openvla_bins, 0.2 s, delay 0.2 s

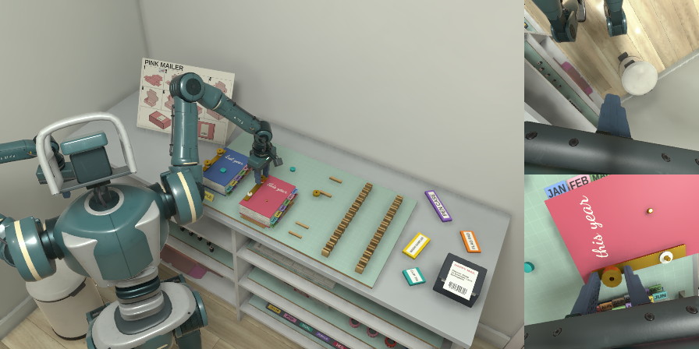R -1 10 1640, -1 72 69, -60 55 -58, 36. L -648 64 1490, 0 72 69, -99 9 -10, 0. Base. Camera 1233, 1 -72 -69

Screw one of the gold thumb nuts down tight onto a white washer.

128 128 128 128 128 128 0 128 128 128 128 128 128 0 128 128 128
